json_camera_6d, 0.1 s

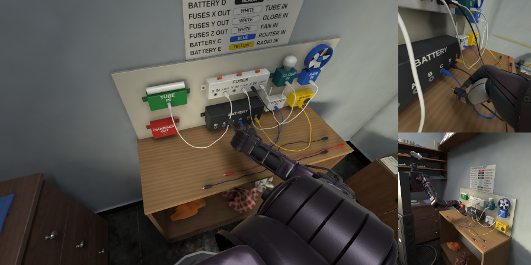R 187 15 796, -22 18 96, 90 -33 27, 1, tips 13 30 104, 13 50 105, 6 38 53, -8 34 48, -18 34 44. Base. Head -37 50. Camera 1499, 0 -64 -77
{"arm": {"position": [0.187, 0.015, 0.796], "rotation": [-0.367, -0.926, 0.092, 0.903, -0.331, 0.273], "gripper": 0.001, "thumb": [0.013, 0.030, 0.104], "index": [0.013, 0.050, 0.105], "middle": [0.006, 0.038, 0.053], "ring": [-0.008, 0.034, 0.048], "little": [-0.018, 0.034, 0.044]}, "base": [0.000, 0.000, 0.000], "head": [-0.648, 0.880]}

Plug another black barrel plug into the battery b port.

{"arm": {"position": [0.176, -0.003, 0.828], "rotation": [-0.266, -0.956, 0.120, 0.951, -0.240, 0.195], "gripper": 0.000, "thumb": [0.014, 0.041, 0.101], "index": [0.015, 0.038, 0.101], "middle": [0.006, 0.037, 0.053], "ring": [-0.008, 0.035, 0.048], "little": [-0.018, 0.034, 0.044]}, "base": [0.000, 0.000, 0.000], "head": [-0.648, 0.879]}
